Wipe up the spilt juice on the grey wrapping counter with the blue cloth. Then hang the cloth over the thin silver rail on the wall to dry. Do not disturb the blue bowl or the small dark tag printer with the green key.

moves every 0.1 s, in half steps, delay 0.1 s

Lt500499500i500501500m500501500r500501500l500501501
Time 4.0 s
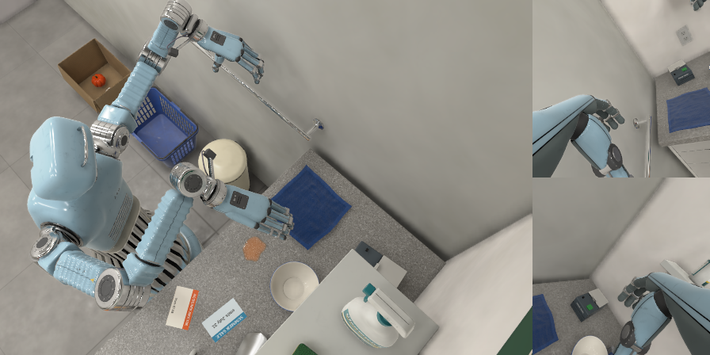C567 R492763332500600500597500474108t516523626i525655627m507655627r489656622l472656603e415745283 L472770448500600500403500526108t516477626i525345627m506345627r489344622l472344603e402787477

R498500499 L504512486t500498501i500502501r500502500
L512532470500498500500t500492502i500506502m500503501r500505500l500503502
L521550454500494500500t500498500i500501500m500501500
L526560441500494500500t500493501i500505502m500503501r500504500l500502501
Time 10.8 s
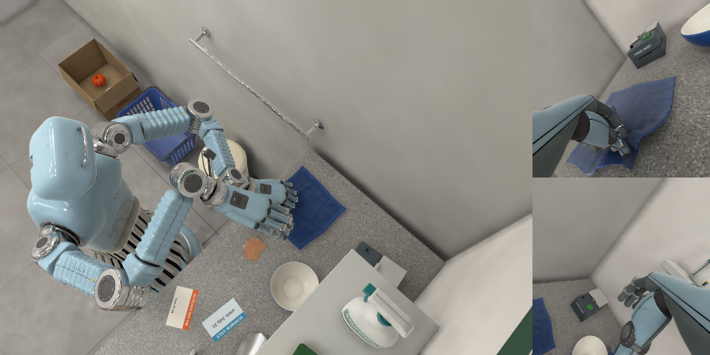C567 R492763332500600500597500474108t516523626i525655627m507655627r489656622l472656603e415745283 L505860372500600500400500503004t517417624i524398625m506396626r489395622l472393606e434824442

Lt501486493i499512498m500509499r500507500l501507500
Lt501488495i499511499
Lt501487495i499512498
Lt501486493i498513496m499508498
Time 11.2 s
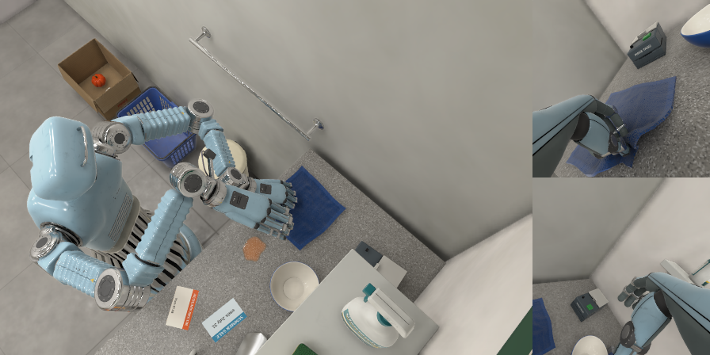C567 R492763332500600500597500474108t516523626i525655627m507655627r489656622l472656603e415744283 L505860372500600500400500503000t517415624i525399627m507398627r489402622l473399606e434824442

Lt501485493
hold
hold
L478502473500490500500i498514496e513508475
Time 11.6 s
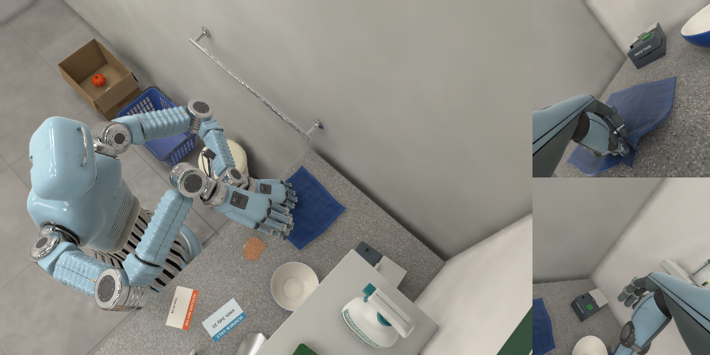C567 R492763332500600500597500474108t516523626i525655627m507655627r489656622l472656603e415745283 L505860372500600500400500503000t517415624i525399627m506398627r489403622l473400606e434824442

L458502449500480500500t502484492i498515496m500509497r500502500l500502500
L450500439500478500500
L449500436500478500500
L450502439502478501500
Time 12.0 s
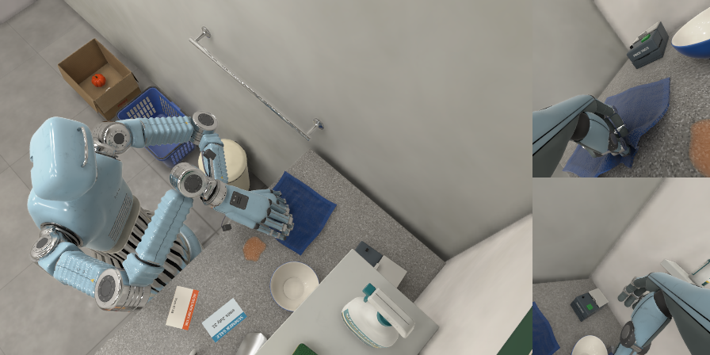C567 R492763332500600500597500474108t516523626i525655627m507655627r489656622l472656603e415745283 L496859362501600500401501489000t517415624i525399627m506398627r489404622l473402606e437828432

L452502439501478502500
L460500448499482502500
L468500458500486500500t502483492m500510498e515494446
L468500456500490500500e550428462
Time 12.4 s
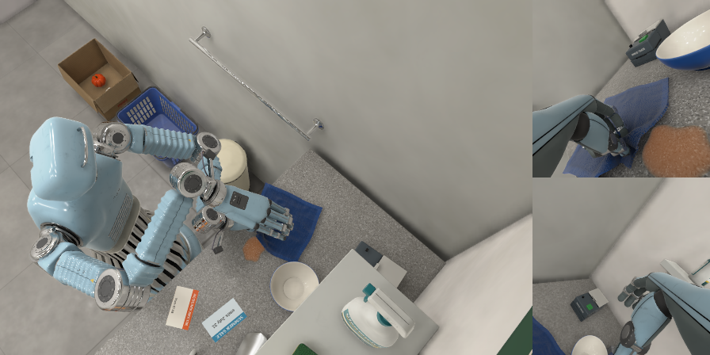C567 R492763332500600500597500474108t516523626i525655627m507655627r489656622l472656603e415745283 L487860350500600500403500474000t516415624i525400627m506398627r489404622l473402606e440833415

L482500460500490500500e570378465
R501500498 L509500461i498516495m499510497r500501500l500501500e546410459
L524500450e518464449
L526500443t502482491e505488443
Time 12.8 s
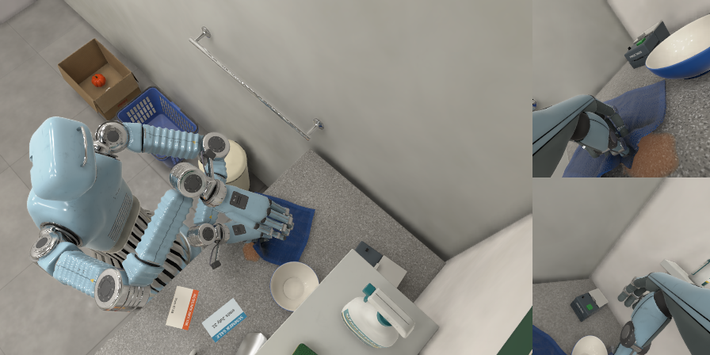C567 R492763332500600500597500474108t516523626i525655627m507655627r489656622l472656603e415745283 L486860341501600500405501468000t516415625i526400627m507399628r489405622l473402606e450816405

L507500458499500502500m500511497r500501500l500501500
L473500491
L450500517e498506514
L441500526m499511496e510476517
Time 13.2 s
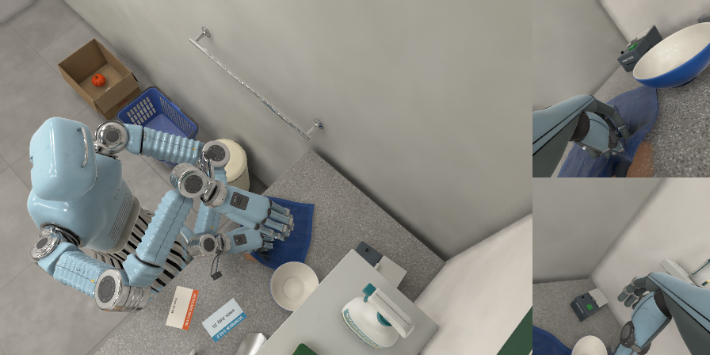C567 R492763332500600500597500474108t516523626i525655627m507655627r489656622l472656603e415745283 L484859335500600500405500468000t517415625i526400627m507399628r489406622l473403606e450815397

L456500511i496516495e518448501
L490502477e515444467
L517500451e510448449
L526500441e504450439
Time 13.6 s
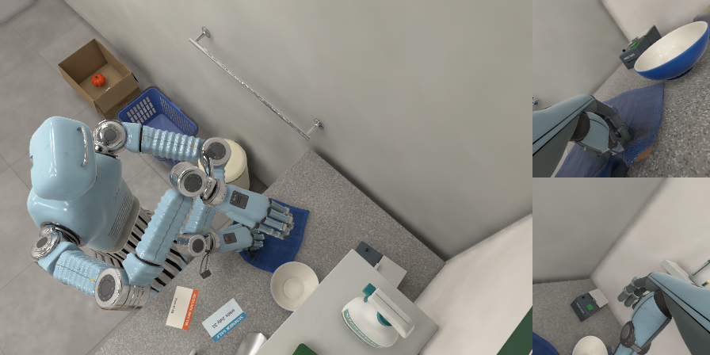C567 R492763333500600500597500474108t516523626i525655627m507655627r489656622l472656603e415745283 L478860334500600500405500468000t516415625i525400627m507399628r489406622l473403606e453807396

L510500457e502452453
L473498491498500499500e504458478
L448500517e505462497
L441500526e503462497
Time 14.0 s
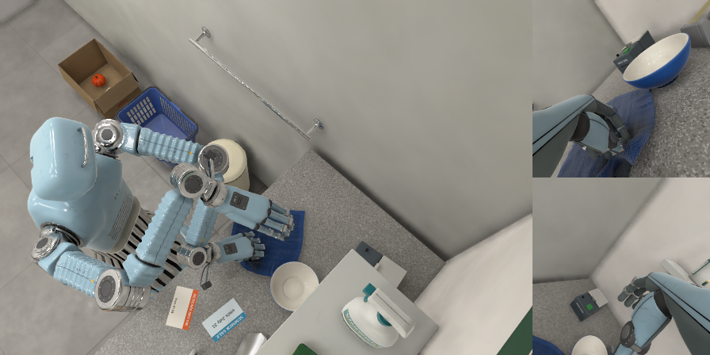C567 R493763332500600500597500474108t516523626i525655627m507655627r489656622l472656603e415745283 L477860327500600500405500468000t516415625i525400627m507399628r489406622l473403606e454796387

L449500511e499462481
L467500477e492462454
L481500449e484462436
L485500440e479476432
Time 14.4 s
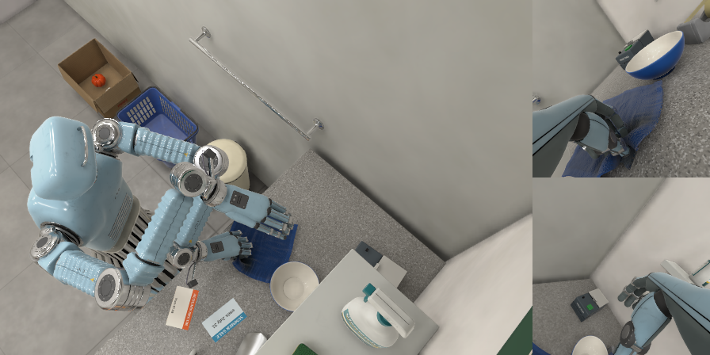C567 R492763333500600500597500474108t516523626i525655627m507655627r489656622l472656603e415745283 L467860326500600500405500468000t516415625i525400627m507399628r489406622l473403606e454788382

L488500453
L494500478
hold
L500500500
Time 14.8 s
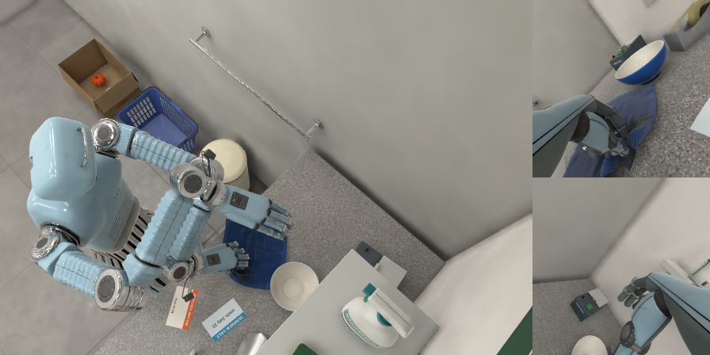C567 R492763332500600500597500474108t516523626i525655627m507655627r489656622l472656603e415745283 L465860318500600500405500468000t516416625i525400627m507399628r489406622l473403606e450785371

hold
L500488500501500498500e499484498
L501464502502500492500e494454490
L503438505503500488500e491428489
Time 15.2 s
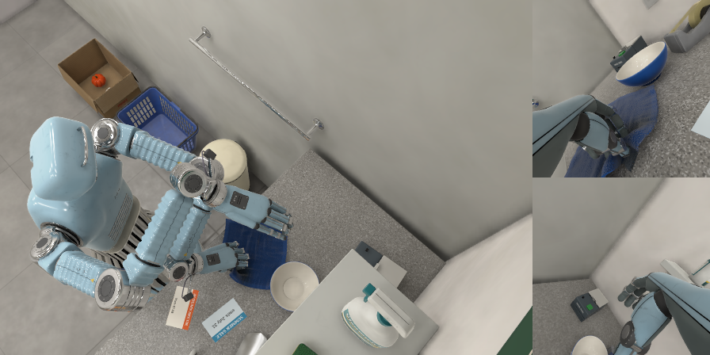C567 R493763332500600500597500474108t516523626i525655627m507655627r489656622l472656603e415745283 L466858318501600500405501468000t516416625i525400627m507399628r489406622l473403606e450784371

L504414507506500485500e482402483
L505402512507500483500e467382483
L504400522507500483500e464388494
L505402536507498483500e466402510
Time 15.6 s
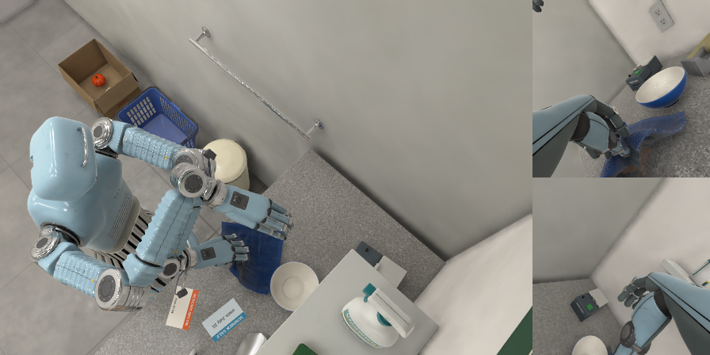C567 R492763332500600500597500474108t516523626i525655627m507655627r489656622l472656603e415745283 L467839321513599504406514469000t516415625i525400628m507399628r489406622l473403606e446763368

L507412552508494486500e469412523
L510420563507490489500e465412530
L511428573506488491500e470424542
L509434581506488493500e481442555
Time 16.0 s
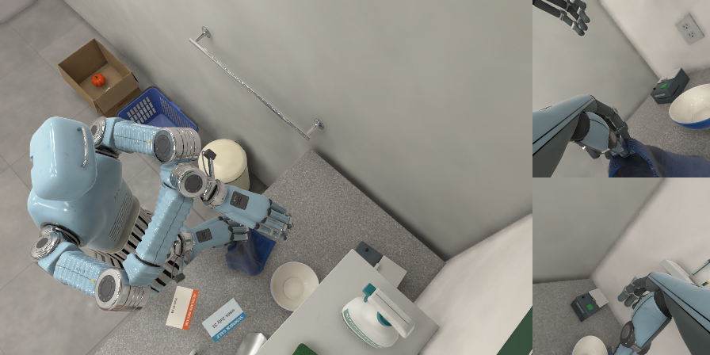C567 R492763332500600500597500474108t516523626i525655627m507655627r489656622l472656603e415745283 L470820333523597509410524465000t516415624i525400628m507399628r489406622l473403606e438743372

L511440584506488493500e473440555
L512442586506488493500e468444556
L510442586506488493500e476456564
L510444586506488493500e481466569
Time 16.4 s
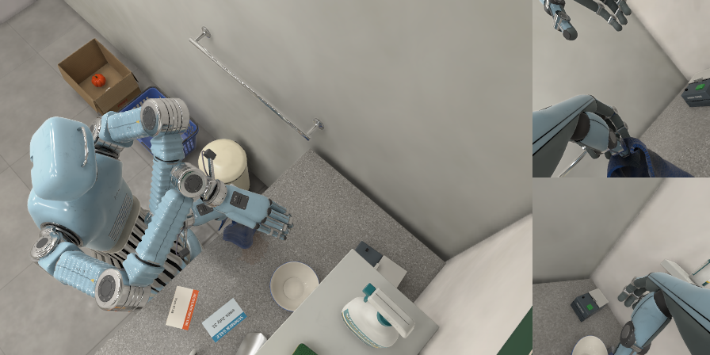C567 R492763332500600500597500474108t516523626i525655627m507655627r489656622l472656603e415745283 L472806352527595515414530459000t516415624i525400628m507399628r489406622l473403606e432729385

L510444586504488493500e479472571
L510442586506488491500
L510442586506488491500
L510444586504488493500
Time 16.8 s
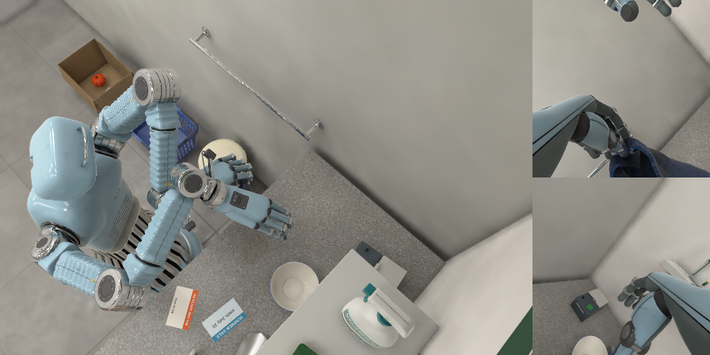C567 R492763332500600500597500474108t516523626i525655627m507655627r489656622l472656603e415745283 L475794371530593520420537453000t516415624i525400628m507399628r489406622l473403606e428722402

L510444586504488493500t503482491
L510444586506488493500
L511444584506488493500
L511442584506488491500
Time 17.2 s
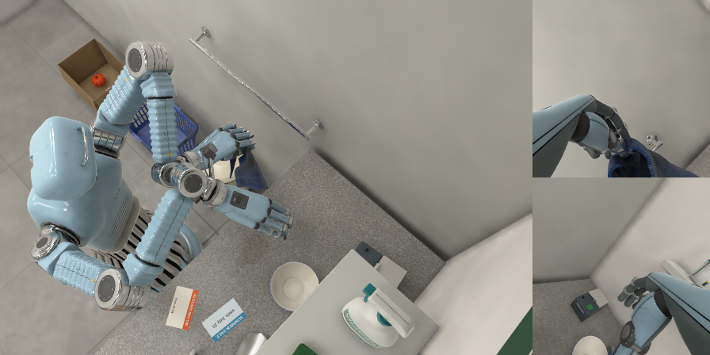C567 R492763332500600500597500474108t516523626i525655627m507655627r489656622l472656603e415745283 L478781391533591526426542447000t515415624i525400628m507399628r489406622l473403606e421721421

L510442586506488491500
L510444586506488491500
L511446584505488491500e480540575
L517448583505488491500e490554574
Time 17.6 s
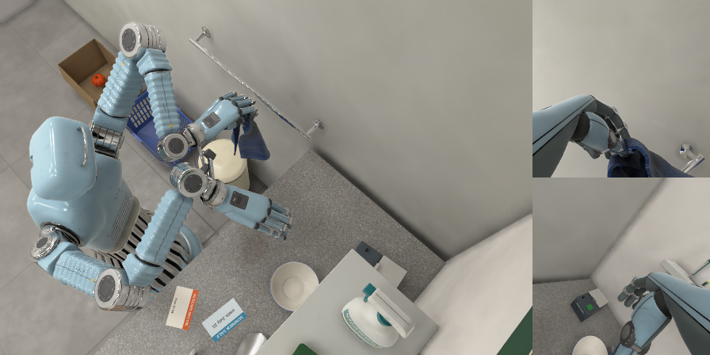C567 R492763332500600500597500474108t516523626i525655627m507655627r489656622l472656603e415745283 L480768410536588532433548443000t515415624i525400628m507399628r489406622l473403606e414724439

L525456585506488493500e495556565
L532466581506490491500e494552552
L538476573507494489500e494550544
L542486565508498492500e496548538
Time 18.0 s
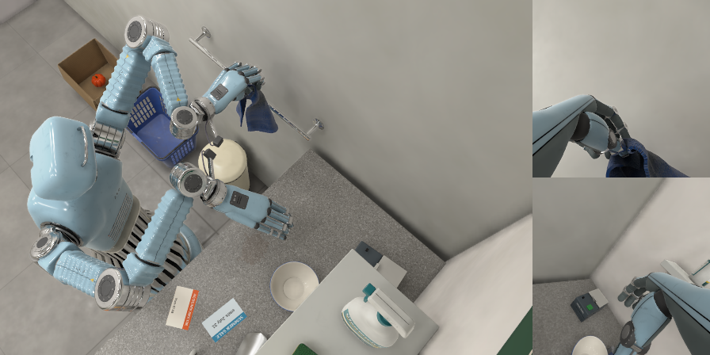C567 R492763332500600500597500474108t516523626i525655627m507655627r489656622l472656603e415745283 L486759429537585538441553440000t515415624i525400628m507398628r489406622l473403606e412736454

L548494561508500492500
L553498558509500490500
L556502554509500490500
L553502550506502491500
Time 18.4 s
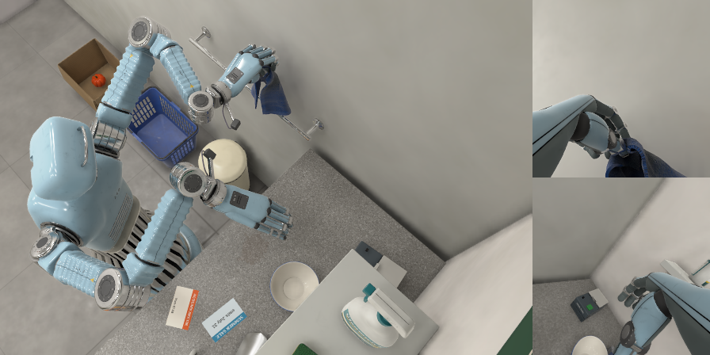C567 R492763332500600500597500474108t516523626i525655627m507655627r489656622l472656603e415745283 L497758443541580543444560443000t515415624i525400628m507398628r489406622l473403606e411745461

L544502543506502493500
L531502529
L516500510
hold
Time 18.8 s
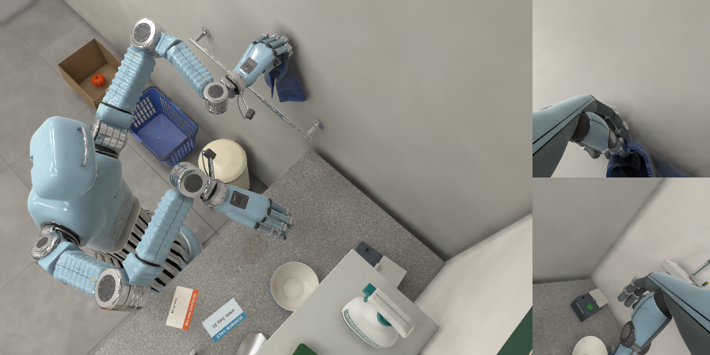C567 R492763332500600500597500474108t516523626i525655627m507655627r489656622l472656603e415745283 L506759452544577546446563445000t515415624i525400628m507398628r489406622l473403606e411749463

hold
L499500498501500498500
hold
hold
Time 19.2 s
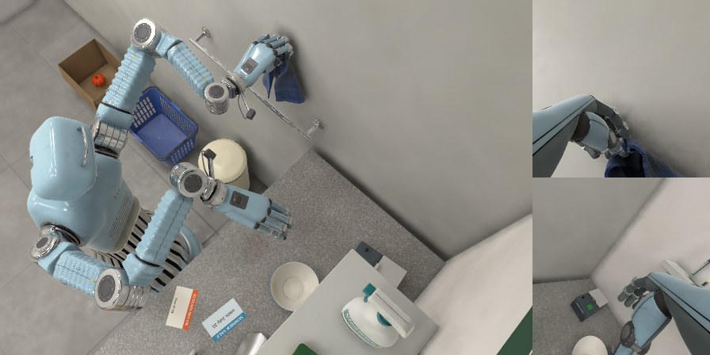C567 R492763332500600500597500474108t516523626i525655627m507655627r489656622l472656603e415745283 L506759451545577546446564445000t515415624i525400628m507398628r489406622l473403606e411749463

hold
hold
L499496498
hold
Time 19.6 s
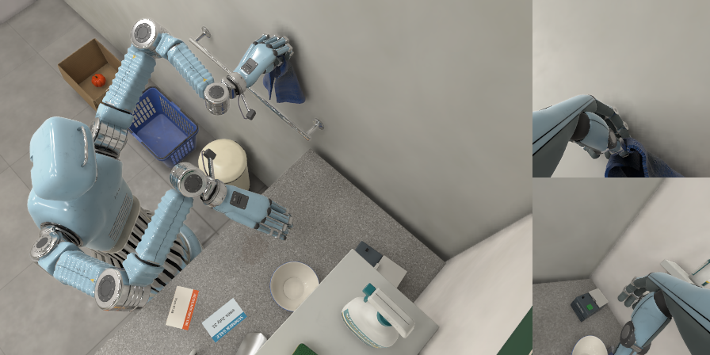C567 R492763332500600500597500474108t516523626i525655627m507655627r489656622l472656603e415745283 L506758451545577546446564445000t515415624i525400628m507398628r489406622l473403606e411749463

hold
hold
hold
hold
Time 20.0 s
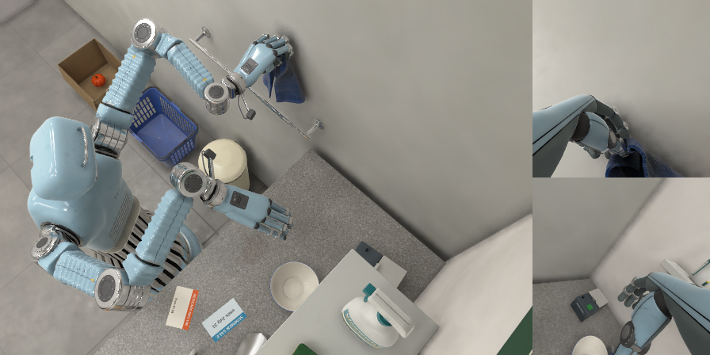C567 R492763332500600500597500474108t516523626i525655627m507655627r489656622l472656603e415745283 L506758451545577546446564445000t515415624i525400628m507398628r489406622l473403606e411749463

hold
hold
hold
hold
